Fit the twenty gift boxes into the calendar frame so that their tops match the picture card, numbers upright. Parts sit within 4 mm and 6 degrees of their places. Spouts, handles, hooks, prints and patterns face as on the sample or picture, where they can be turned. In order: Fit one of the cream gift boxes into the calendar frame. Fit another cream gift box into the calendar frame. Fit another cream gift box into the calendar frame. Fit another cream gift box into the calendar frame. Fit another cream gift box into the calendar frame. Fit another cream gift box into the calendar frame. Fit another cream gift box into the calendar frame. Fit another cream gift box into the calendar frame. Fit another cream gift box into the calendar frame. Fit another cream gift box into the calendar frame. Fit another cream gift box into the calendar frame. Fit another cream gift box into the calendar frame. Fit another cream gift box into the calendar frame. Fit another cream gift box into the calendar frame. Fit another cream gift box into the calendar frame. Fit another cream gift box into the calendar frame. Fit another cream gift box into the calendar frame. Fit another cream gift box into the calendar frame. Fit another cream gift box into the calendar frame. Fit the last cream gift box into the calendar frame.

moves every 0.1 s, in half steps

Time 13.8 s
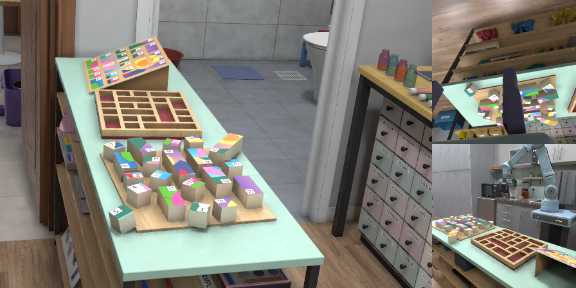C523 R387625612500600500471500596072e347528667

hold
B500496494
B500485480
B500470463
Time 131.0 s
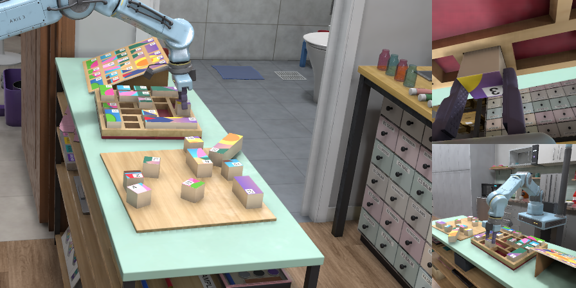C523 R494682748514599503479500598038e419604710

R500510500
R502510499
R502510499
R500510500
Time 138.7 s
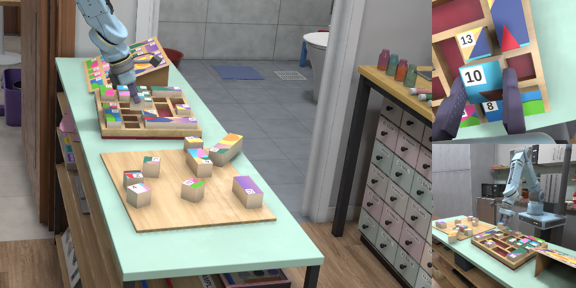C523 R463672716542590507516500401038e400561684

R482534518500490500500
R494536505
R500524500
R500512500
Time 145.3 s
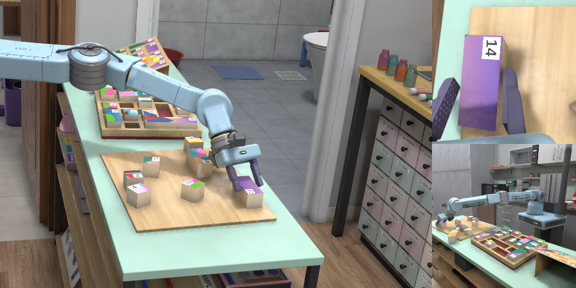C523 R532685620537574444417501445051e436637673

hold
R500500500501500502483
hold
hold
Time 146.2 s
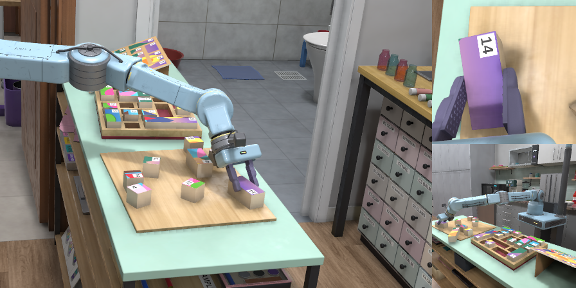C523 R532685620537574444417500445039e436637672

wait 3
R500494500
R500482500
R500456500
R501436502500498500500
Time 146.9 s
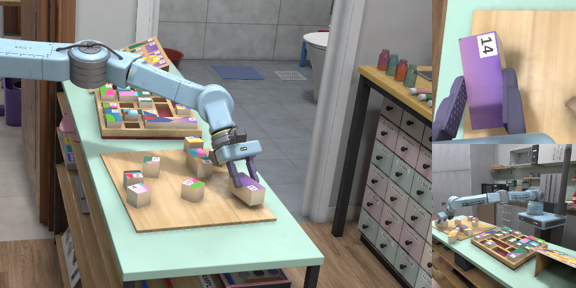C523 R532681620537575444417500445039e436634673

R505436511500494500500
R511450523500486500500
R523470551499472498500
R530486576499460498500
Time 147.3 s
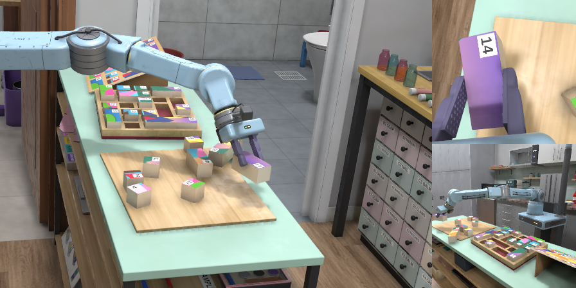C523 R535670625543574449423500436038e436627676

R536498601500448500500
R534498610500444500500
R528500617500442500500
R524500622500442500500
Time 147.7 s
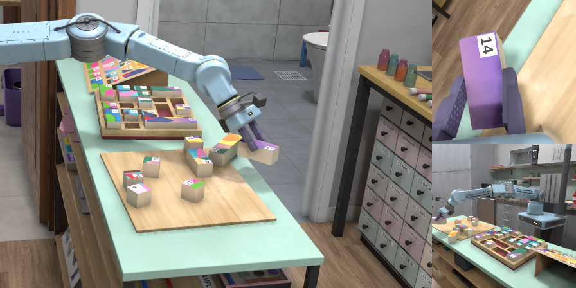C523 R542670649560574470456500410038e433621686

R514500624500442500500
R507500628500440500500
R500498629500440500500
R494500630500442500500
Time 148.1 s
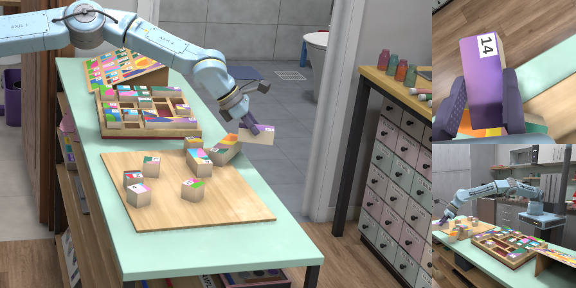C523 R543670677567574499499500400038e431615691

R485500630500440500500e493472503
R476500629501440502500
R470498626501440502500
R463498625500440500500
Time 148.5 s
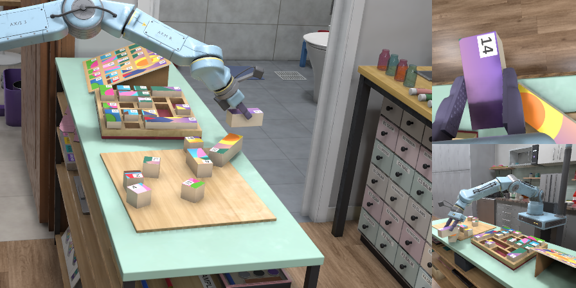C523 R538670705561574528542500409038e429610693

R457500617500440500500
R450498616501440502500
R443500608501442502500
R437500604500440500500
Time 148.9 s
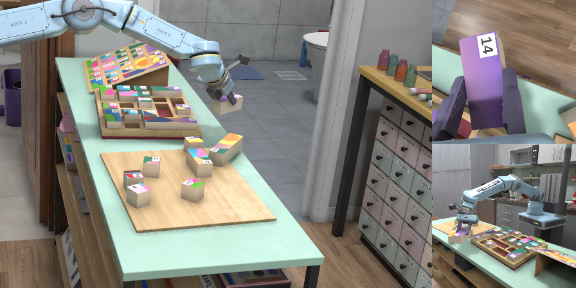C523 R527670730543574551577500436038e428609695

R434500597500440500500
R429500592501440502500
R426500585499440503500
R425500574498440501500
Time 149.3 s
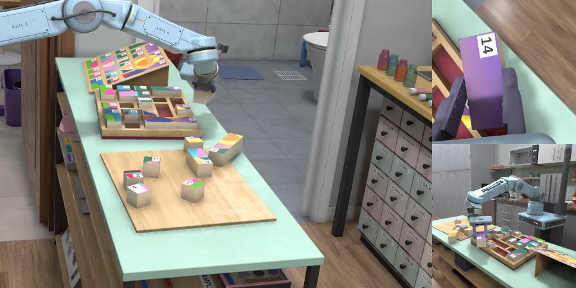C523 R512669751517574565597499475038e427611699

R425502565500442500500
R431504554501446502500
R445512538499458503500
R462522523498472501500
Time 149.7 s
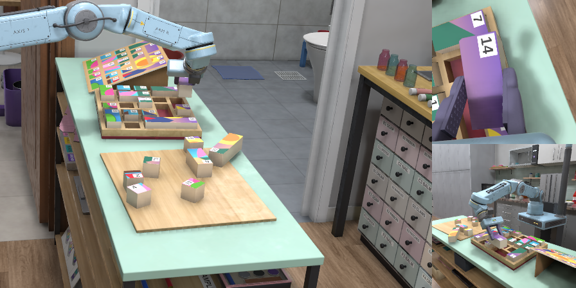C523 R498671763491574567599500513038e427617702

R478532510500484500500
R492536502
R499530498500498500500
R500514500
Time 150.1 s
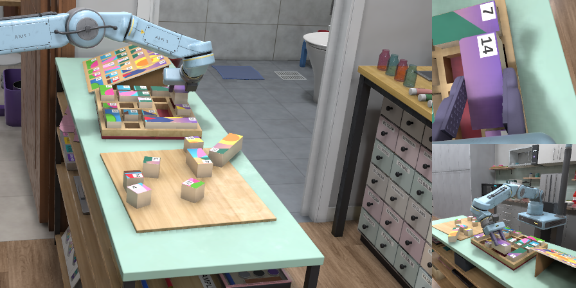C523 R495677765487574566598499521038e427621703

R500506500
hold
R501500497
hold
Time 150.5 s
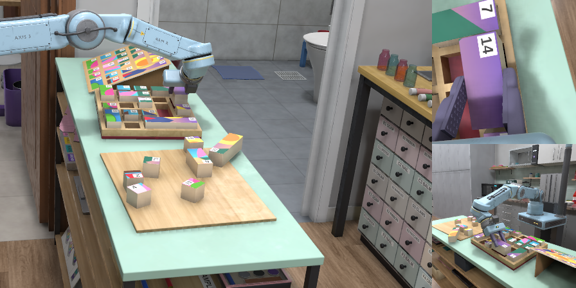C523 R495678765487574566598499521038e427622703

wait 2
R500500500
R500504500
R499508498
R499508498501498502500
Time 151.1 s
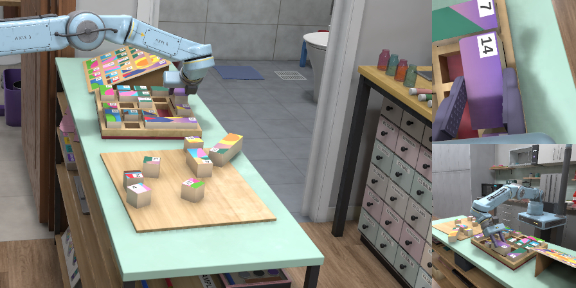C523 R495679764487574566598499521038e427623703

R500506500
R500508500
R498508501
R500510500
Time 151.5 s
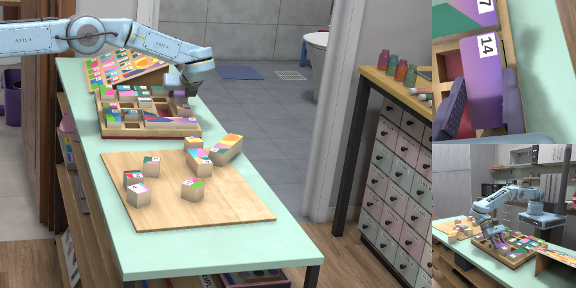C523 R495681764486574566598500522038e428625703

R500512500
R500512500
R500510500
R500508500
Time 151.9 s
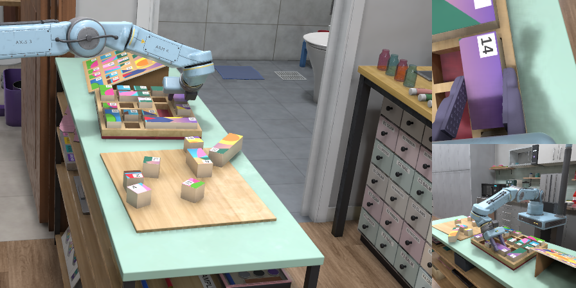C523 R495684764486574566598500522038e428627703

R500506500500500500510
hold
hold
hold
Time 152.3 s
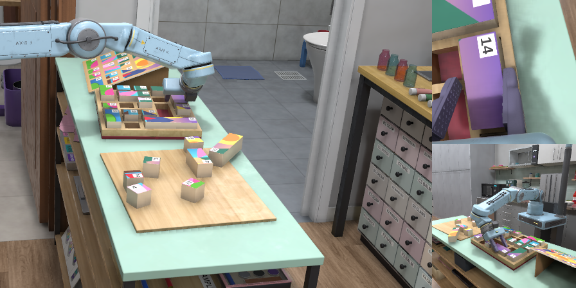C523 R495684764486574566598500522049e428628703

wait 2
R500494500
R499482498
R497462495497498499500
R494446487497496499500
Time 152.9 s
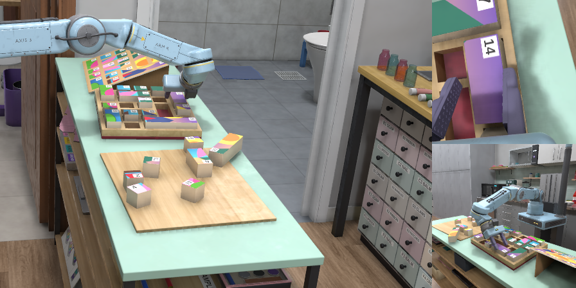C523 R495680764485574565597500522049e428624703

R482450462493488499500
R468464433488478497500
R456482401484470494500
R449494378480462492500
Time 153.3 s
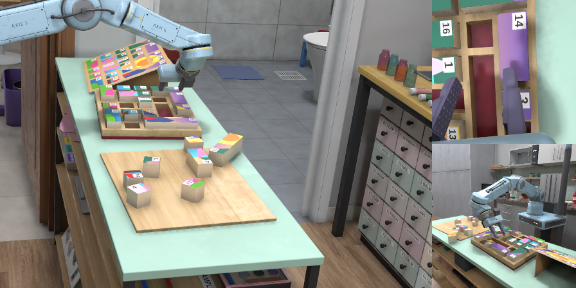C523 R489672750479580556593499536049e425607701

R451502366480458490500
R456502364480456490500
R463502360479456488500
R470504361480456485500
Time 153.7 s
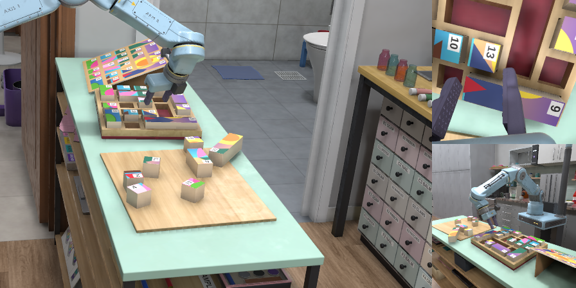C523 R480672721471589536577499563049e421593696

R477504362481456485500
R484502367483456484500
R491502367484456481500
R494502369486456480500
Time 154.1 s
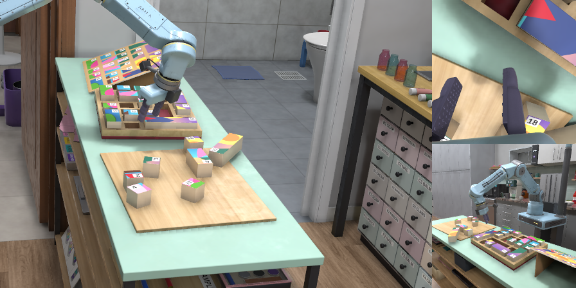C523 R476673692475595516552499585049e418585692

R501502379488456479500
R505502386490458478500
R507500405493464481500
R509500431496472487500e500482462
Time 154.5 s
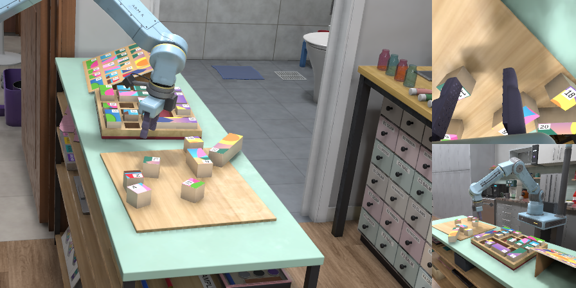C523 R477673668486599504525499597049e417580686

R507502441496476487500e498474436
R506504444497478486500e495468407
R508508447498478487500e493474390
R510510453498478487500e493484394
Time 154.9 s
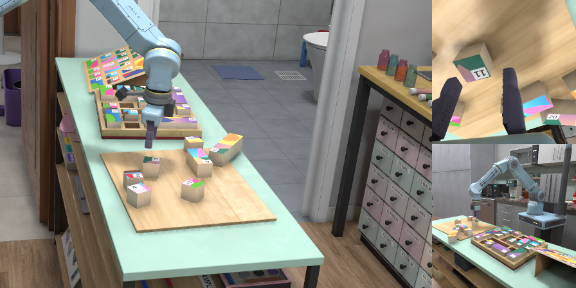C523 R479674656496600501507500600049e416574667

R507518470498486492500e499500434
R504524485498492496500e507510468
R503522496
R502512499
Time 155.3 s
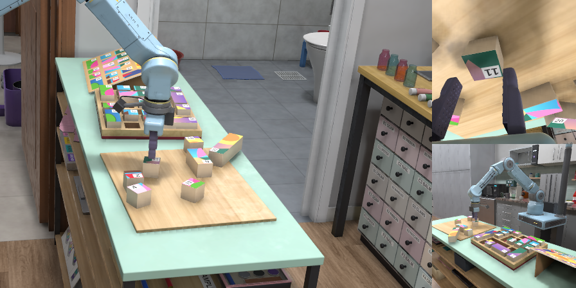C523 R480678652500600500500500600049e417575658

R500504500
hold
hold
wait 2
R501504497501514497500
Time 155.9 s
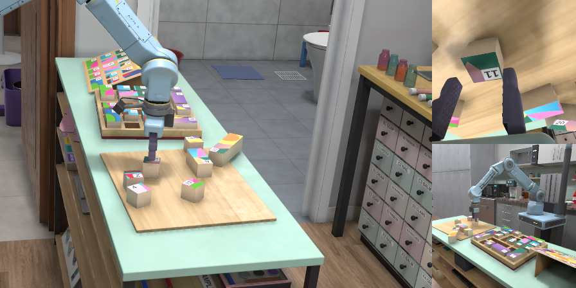C523 R480679652500600500500500600049e417576658

R502506495503526496500
R503508496501520497500
R502510499
R500518500
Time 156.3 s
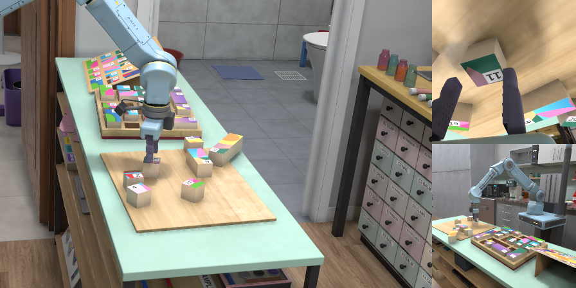C523 R480681651501600500512500599049e418576658

R499524498
R500524500
R500518500
R500510500
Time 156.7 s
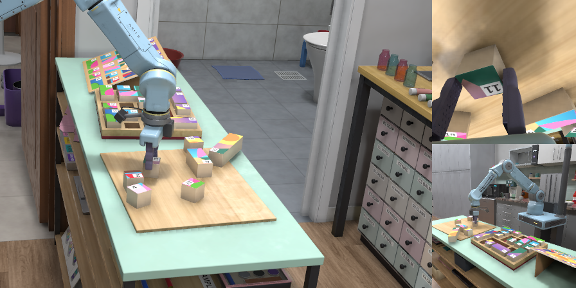C523 R480685651501600500512500599049e420579658

R500506500
hold
hold
R500500500500500500486
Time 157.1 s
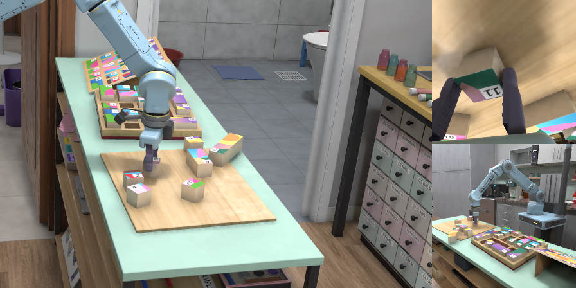C523 R480686651502600500512500599049e420580658

hold
hold
hold
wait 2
R500500500500500500508
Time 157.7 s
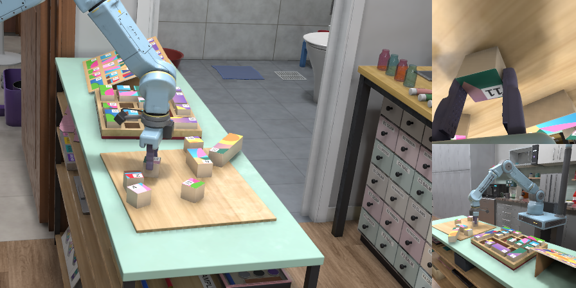C523 R480686651501600500512500599040e420580658

hold
hold
hold
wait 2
R500492500
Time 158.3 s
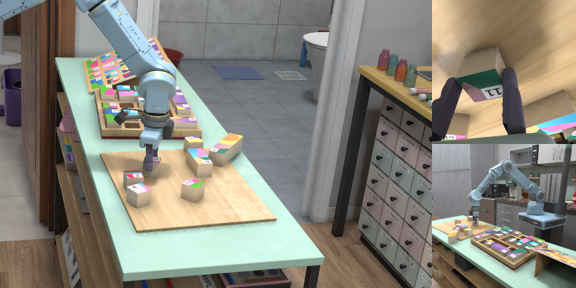C523 R480686651501600500512500599048e420580658

R500482500
R500460500500502500500
R500446500500508500500
R499448498500522500500
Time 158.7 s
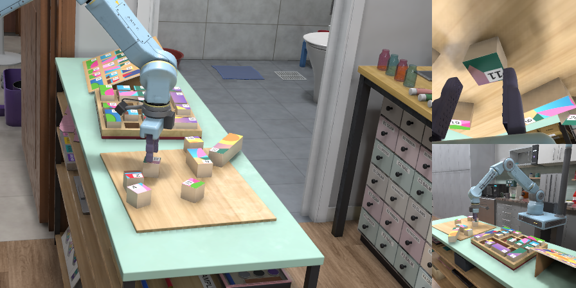C523 R480678651502600500515500599048e417575659

R500464496501538502500
R500482491501556502500e497496526
R501494488500568500500e501502535
R500500491500574500500e505508542
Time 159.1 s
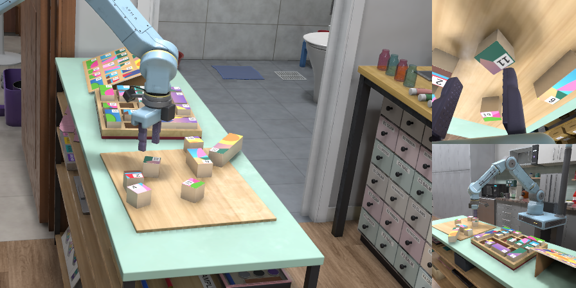C523 R480673649501600500552499585048e416573664

R499500489500576500500e506510539
R499500489500574500500
R499500489500576500500
R497500490500576500500
